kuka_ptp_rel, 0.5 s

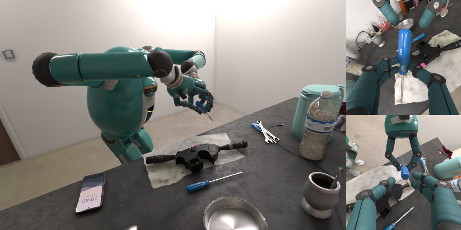R joints 69 107 -51 106 144 -59 -9, 452 -314 229, 27 65 -71, 88 13 45, 34, tips 0 -26 146, 12 26 146, -12 25 147. L joints 99 23 -71 97 -133 47 -74, 475 -248 170, 40 -73 -55, -89 -16 -43, 15, tips 0 17 146, 12 -16 146, -12 -16 147. Torso joints 456. Camera 582 -973 493, -28 86 -42, 96 28 -8

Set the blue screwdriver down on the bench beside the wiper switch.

R: PTP_REL {A1 2.52, A2 -3.32, A3 1.40, A4 -8.00, A5 -10.19, A6 -10.32, A7 7.48}
R: GRIP(33.8)
L: PTP_REL {A1 6.45, A2 -2.26, A3 -3.06, A4 -5.09, A5 16.16, A6 2.33, A7 -12.60}
L: GRIP(0.2)
